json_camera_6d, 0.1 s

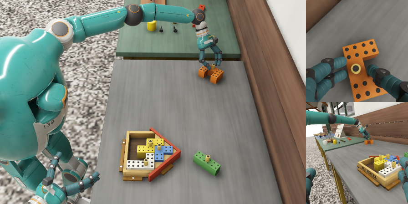R -242 204 1026, 51 -56 65, 86 41 -32, 126, tips 0 -75 146, 12 74 147, -12 74 147. L 284 -177 1545, 35 89 29, -83 44 -35, 31, tips 0 25 145, 12 -24 146, -12 -24 146. Base. Camera 1033, 0 -70 -71
{"right": {"position": [-0.242, 0.204, 1.026], "rotation": [0.089, -0.721, -0.687, 0.857, 0.407, -0.317], "gripper": 0.126, "thumb": [0.000, -0.075, 0.146], "index": [0.012, 0.074, 0.147], "middle": [-0.012, 0.074, 0.147]}, "left": {"position": [0.284, -0.177, 1.545], "rotation": [0.441, 0.117, -0.890, -0.826, 0.441, -0.351], "gripper": 0.031, "thumb": [0.000, 0.025, 0.145], "index": [0.012, -0.024, 0.146], "middle": [-0.012, -0.024, 0.146]}, "base": [0.000, 0.000, 0.000]}

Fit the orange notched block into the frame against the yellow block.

{"right": {"position": [-0.242, 0.204, 1.026], "rotation": [0.089, -0.721, -0.687, 0.857, 0.407, -0.317], "gripper": 0.126, "thumb": [0.000, -0.075, 0.146], "index": [0.012, 0.074, 0.147], "middle": [-0.012, 0.074, 0.147]}, "left": {"position": [0.284, -0.177, 1.545], "rotation": [0.441, 0.118, -0.890, -0.826, 0.440, -0.352], "gripper": 0.023, "thumb": [0.000, 0.020, 0.145], "index": [0.012, -0.019, 0.146], "middle": [-0.012, -0.019, 0.146]}, "base": [0.000, 0.000, 0.000]}
